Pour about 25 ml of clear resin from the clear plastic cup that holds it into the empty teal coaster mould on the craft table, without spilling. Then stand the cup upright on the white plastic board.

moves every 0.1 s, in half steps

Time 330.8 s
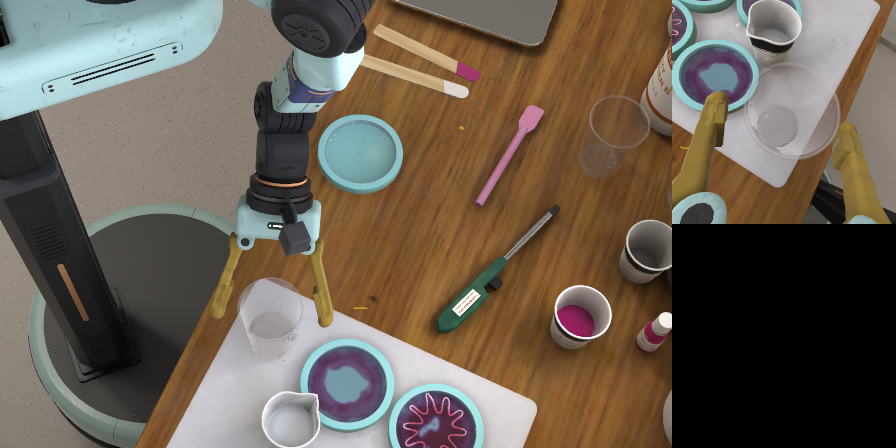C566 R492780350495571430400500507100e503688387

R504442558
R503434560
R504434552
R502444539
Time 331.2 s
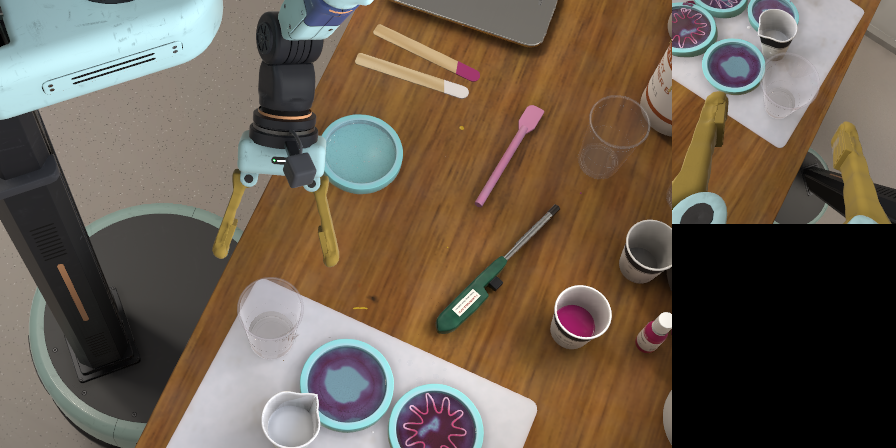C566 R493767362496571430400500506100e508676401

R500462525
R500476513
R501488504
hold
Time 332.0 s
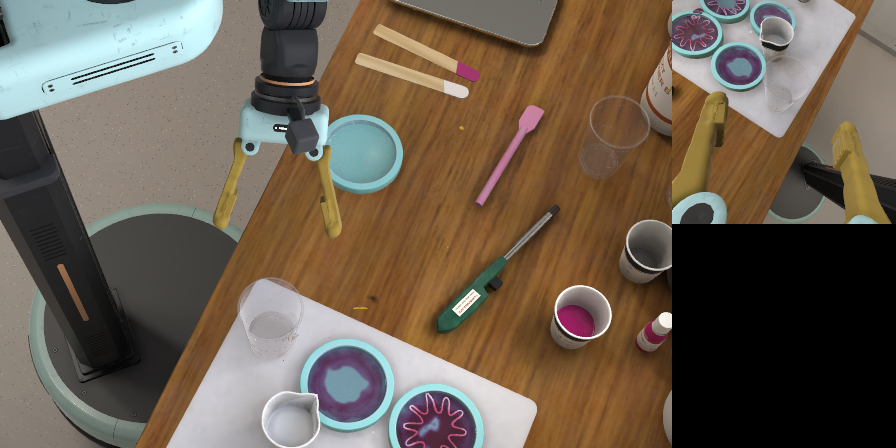C566 R493761365495571430400500507100e508670406

hold
hold
hold
hold
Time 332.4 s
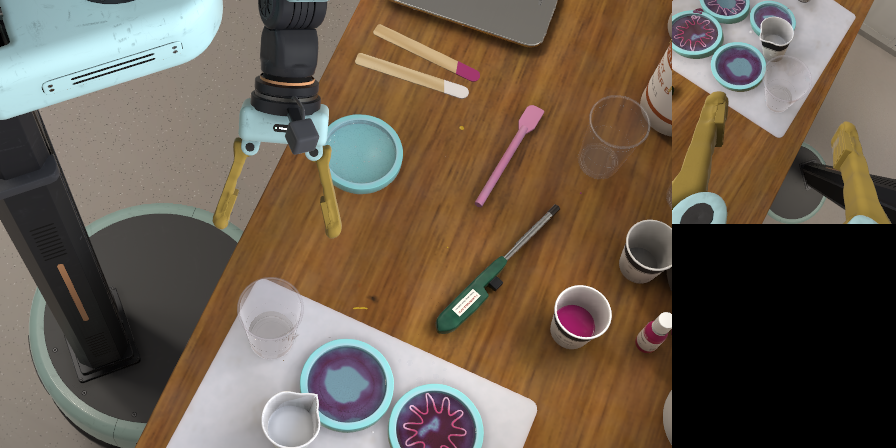C566 R493761365495571430400500507100e508670406

hold
hold
hold
hold
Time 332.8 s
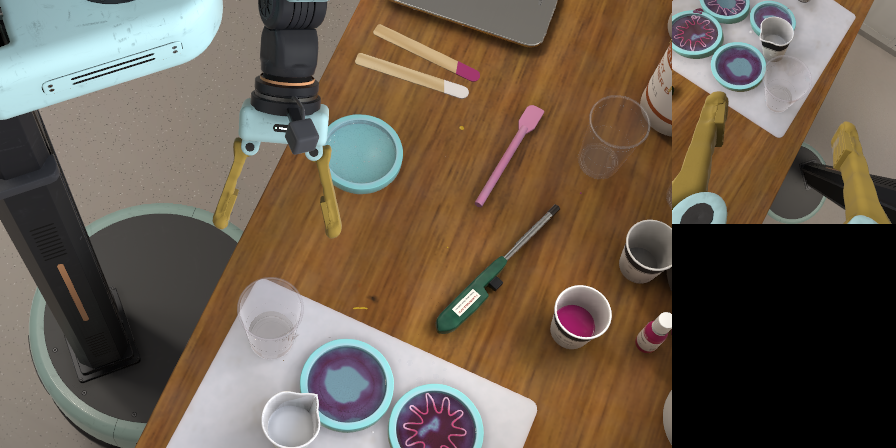C566 R493761365495571430400500507100e508670406

hold
hold
hold
hold
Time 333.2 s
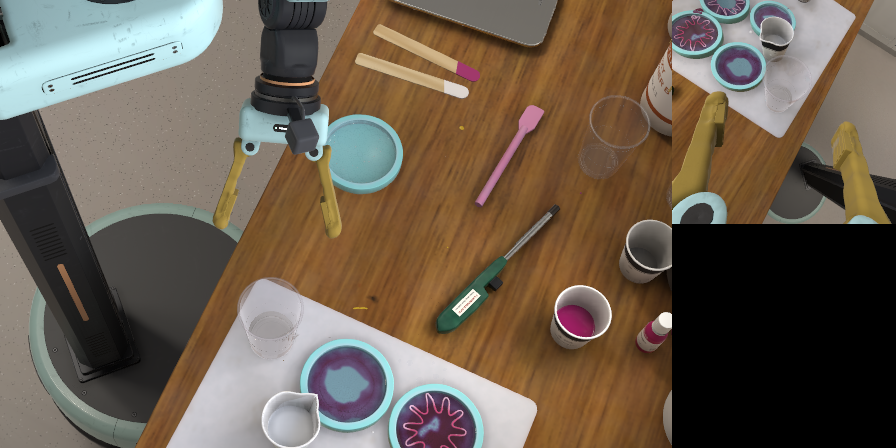C566 R493761365495571430400500507100e508670406

hold
hold
hold
hold
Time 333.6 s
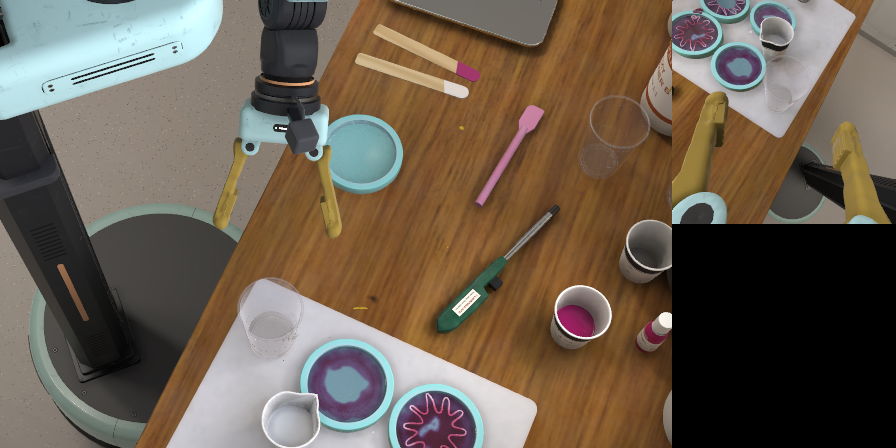C566 R493761365495571430400500507100e508670406

done
